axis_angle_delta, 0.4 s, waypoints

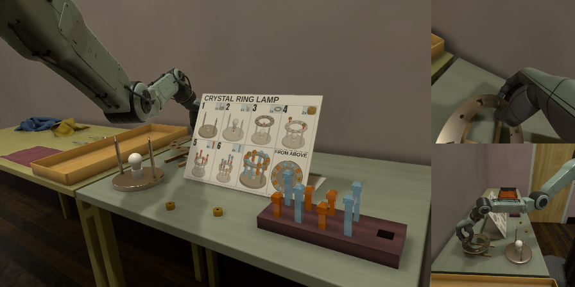R 701 452 69, 0 0 -100, 100 1 0, 25, tips 20 33 149, 31 77 150, 9 78 149, -13 52 68. Base. Camera 37 -530 397, 56 77 -29, 79 -61 -9

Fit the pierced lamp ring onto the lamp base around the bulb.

position: 0.0 0.0 1.4; rotation: 0.59 0.81 0.00 0.7; gripper: 1.0; thumb: 0.2 2.1 -0.6; index: -0.1 -1.1 -0.3; middle: -0.1 -0.8 -0.3; ring: 0.0 0.0 0.0
base: 0.0 0.0 0.0
